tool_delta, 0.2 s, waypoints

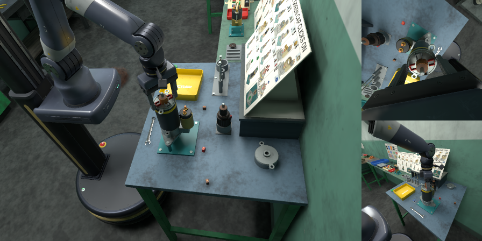R -140 581 582, -1 100 0, -82 -1 -58, 77. Base. Camera 793, -11 76 64, 99 14 0

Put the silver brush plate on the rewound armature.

R500500500500500500514 B500500500
